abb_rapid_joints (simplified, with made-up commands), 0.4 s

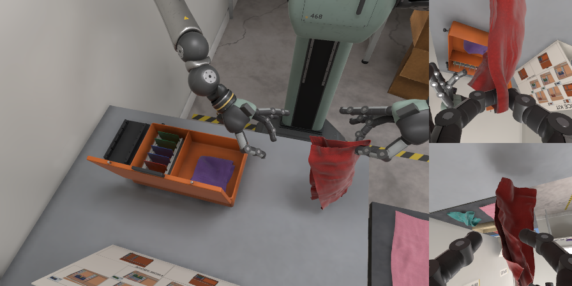R joints 119 53 -122 105 -28 29 -5, 593 -119 245, 19 72 -66, -96 28 3, 40, tips 0 -30 145, 23 102 130, 0 28 147, -23 102 129. L joints 131 43 -124 100 -31 35 7, 605 86 334, 19 -66 -72, 95 32 -3, 0, tips 0 12 143, 23 -78 145, 0 -4 144, -23 -87 141. Torso joints 670. Base. Camera 1020 -73 896, -51 -23 -83, -29 95 -9
T_ROB_R: MoveAbsJ [118.7,53.4,-121.9,104.8,-27.8,29.1,-5.0], v10, fine, tool0;
T_ROB_R: g_MoveTo 40.2;
T_ROB_R: Set_thumb [0.0,-29.6,145.0];
T_ROB_R: Set_index [23.0,102.2,129.5];
T_ROB_R: Set_middle [0.0,28.3,147.1];
T_ROB_R: Set_ring [-23.0,102.2,129.2];
T_ROB_L: MoveAbsJ [131.4,43.3,-124.2,100.4,-30.5,35.3,7.3], v10, fine, tool0;
T_ROB_L: g_MoveTo 0.0;
T_ROB_L: Set_thumb [0.0,11.6,143.4];
T_ROB_L: Set_index [23.0,-77.9,145.3];
T_ROB_L: Set_middle [0.0,-4.5,143.8];
T_ROB_L: Set_ring [-23.0,-86.9,141.4];
Set_torso [669.5];
Set_base [0.0,0.0,0.0];

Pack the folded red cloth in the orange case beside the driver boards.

T_ROB_R: MoveAbsJ [115.0,50.9,-121.4,98.7,-23.4,37.8,-12.3], v80, fine, tool0;
T_ROB_R: g_MoveTo 40.3;
T_ROB_R: Set_thumb [0.0,-29.8,145.0];
T_ROB_R: Set_index [23.0,102.0,129.5];
T_ROB_R: Set_middle [0.0,28.4,147.0];
T_ROB_R: Set_ring [-23.0,102.4,129.1];
T_ROB_L: MoveAbsJ [128.7,43.6,-124.3,96.6,-26.7,42.5,-1.1], v40, fine, tool0;
T_ROB_L: Set_thumb [0.0,-4.8,135.0];
T_ROB_L: Set_index [23.0,-77.8,145.3];
T_ROB_L: Set_middle [0.0,18.6,130.1];
T_ROB_L: Set_ring [-23.0,-88.7,140.4];
Set_base [0.0,-0.2,0.0];
